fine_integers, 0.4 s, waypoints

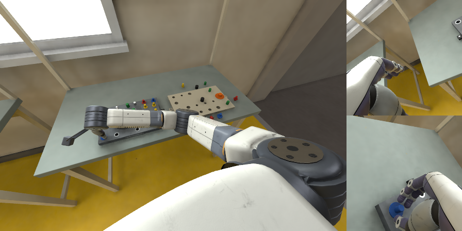R 538 127 42, 0 0 -100, 91 42 0, 20, tips 15 30 124, 24 66 125, 6 64 124, -10 42 57, -22 41 52. L 373 399 325, 0 0 -100, -100 0 0, 96, tips 15 12 123, 21 -106 124, 4 -106 125, -13 -107 122, -28 -104 102. Base. Head -28 50. Camera 118 -36 541, 56 -30 -77, -47 -88 0
53764,12665,4171,16951,26445,53,2033,1454,2975,12396,2379,6609,12486,560,6407,12434,-999,4234,5714,-2183,4059,5228,37285,39903,32478,22201,-22227,-1,9600,1502,1197,12309,2112,-10565,12424,400,-10619,12530,-1257,-10691,12154,-2816,-10436,10223,0,0,0,-4928,8755

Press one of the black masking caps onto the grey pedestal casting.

53661,8397,9049,16961,26418,52,3977,1464,1923,12383,2390,7439,12489,662,7389,12544,-996,4118,6275,-2180,3908,5661,37284,39904,32459,22195,-22233,-5,9600,1502,1197,12309,2112,-10565,12424,400,-10618,12530,-1257,-10691,12154,-2817,-10436,10223,5,13,-3,-4915,8751
